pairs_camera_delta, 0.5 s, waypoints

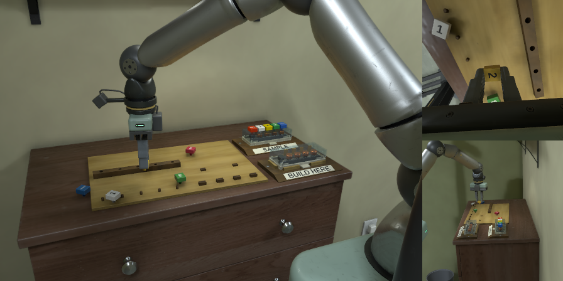R -156 46 828, -2 92 38, -12 -38 92, 23. Base. Camera 433, 2 -92 -38

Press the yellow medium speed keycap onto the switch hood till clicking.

position x=+177 y=-31 z=+51 rotation rx=+0.3 ry=-6.0 rz=-2.7 grip=-23 | base forward=+0 left=+0 turn_left=+0.0
